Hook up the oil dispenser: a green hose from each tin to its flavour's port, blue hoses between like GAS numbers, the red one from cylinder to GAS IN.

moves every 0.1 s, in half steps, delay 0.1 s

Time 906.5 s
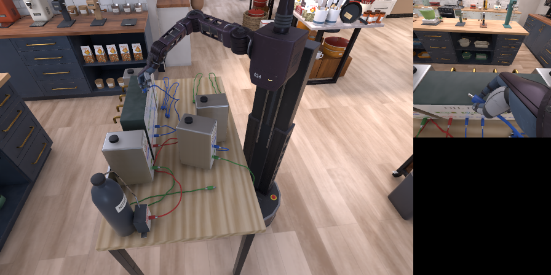C545 R423657489509582443406526523004t514528604i513551606m505538552r492536547l482535543e486600557

hold
hold
hold
hold
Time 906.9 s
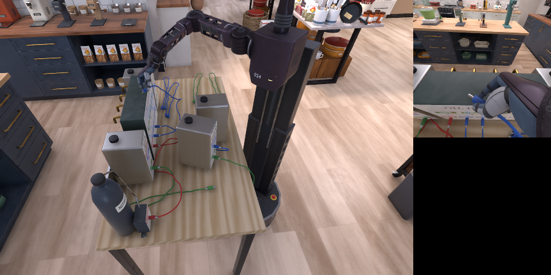C545 R423657489509582443406526523004t513528604i513551606m505538552r492536547l482535543e486600557

hold
hold
hold
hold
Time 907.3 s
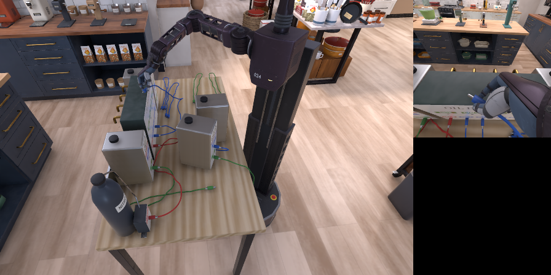C545 R423657489509582443406526523004t513528604i513551606m505538552r492536547l482535543e486600557

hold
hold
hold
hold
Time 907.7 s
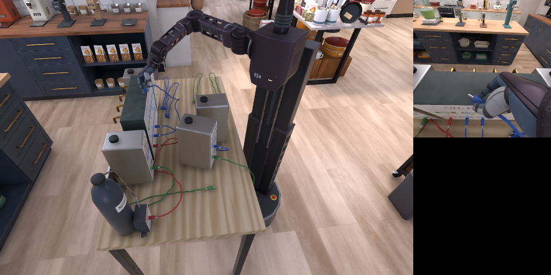C545 R423657489509582443406526523004t513528604i513551606m505538552r492536547l482535543e486600557

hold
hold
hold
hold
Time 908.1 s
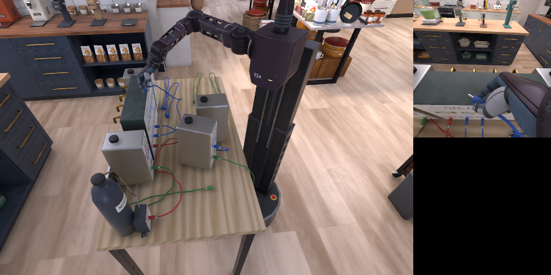C545 R423657489509582443406526523004t513528604i513551606m505538552r492536547l482535543e486600557

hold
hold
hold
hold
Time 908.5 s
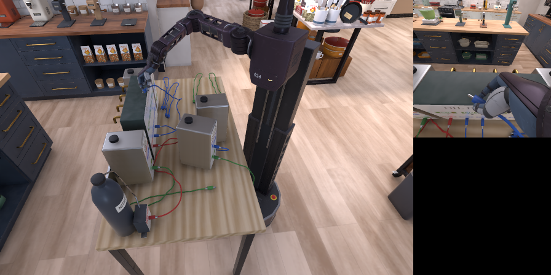C545 R423657489509582443406526523004t513528604i513551606m505538552r492536547l482535543e486600557

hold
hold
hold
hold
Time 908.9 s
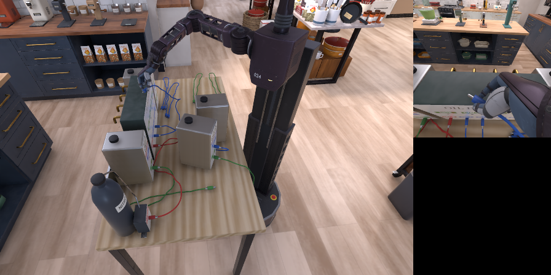C545 R423657489509582443406526523004t513528604i513551606m505538552r492536547l482535543e486600557

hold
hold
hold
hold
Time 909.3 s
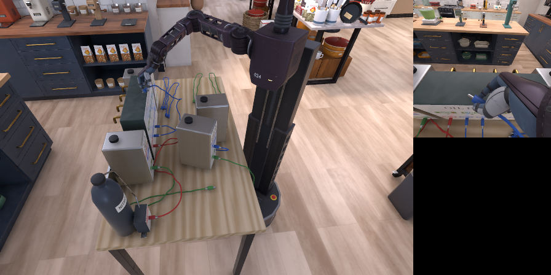C545 R423657489509582443406526523004t513528604i513551606m505538552r492536547l482535543e486600557

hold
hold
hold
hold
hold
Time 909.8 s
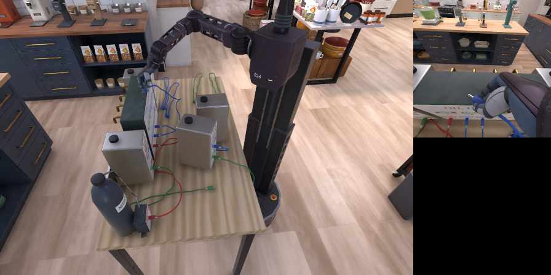C545 R423657489509582443406526523004t513528604i513551606m505538552r492536547l482535543e486600557

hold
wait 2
Rt503515495
hold
hold
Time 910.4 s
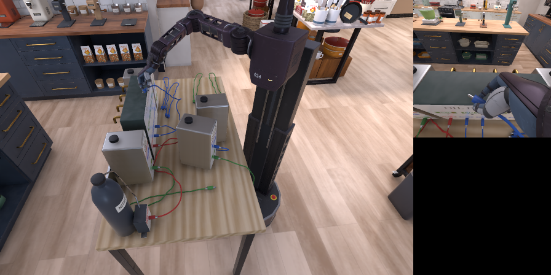C545 R423657489509582443406526523004t513528604i513551606m505538552r492536547l482535543e486600557

hold
hold
hold
hold
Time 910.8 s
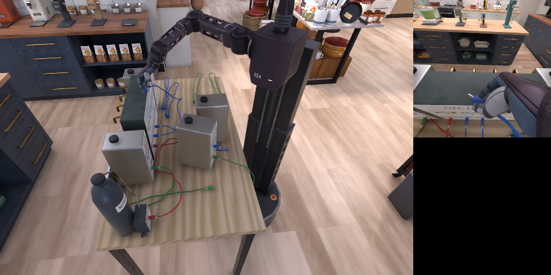C545 R423657489509582443406526523004t514528604i513551606m505538552r492536547l482535543e486600557

hold
hold
hold
hold
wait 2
